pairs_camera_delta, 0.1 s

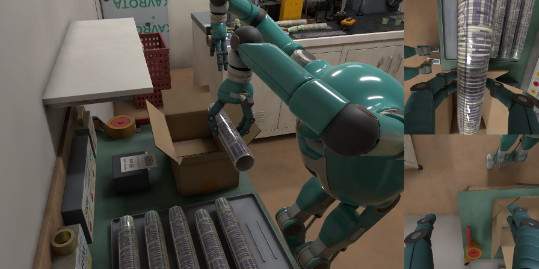R 59 -293 1232, 0 82 58, 25 56 -79, 126, tips 0 -75 146, 12 74 147, -12 74 147. L 66 -9 828, -14 85 51, -96 1 -29, 46, tips 0 31 145, 12 -32 147, -12 -32 147. Base. Camera 727, 0 -83 -56

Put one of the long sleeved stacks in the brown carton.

R: position x=+0 y=+0 z=+0 rotation rx=-0.1 ry=+0.0 rz=+0.0 thumb thumb_x=+0 thumb_y=+0 thumb_z=+0 index index_x=+0 index_y=+0 index_z=+0 middle middle_x=+0 middle_y=+0 middle_z=+0 | L: position x=-24 y=-26 z=+42 rotation rx=+0.2 ry=-0.2 rz=+0.5 grip=-15 thumb thumb_x=+0 thumb_y=-9 thumb_z=-2 index index_x=+0 index_y=+8 index_z=-1 middle middle_x=+0 middle_y=+8 middle_z=-1 | base forward=+0 left=+0 turn_left=+0.0
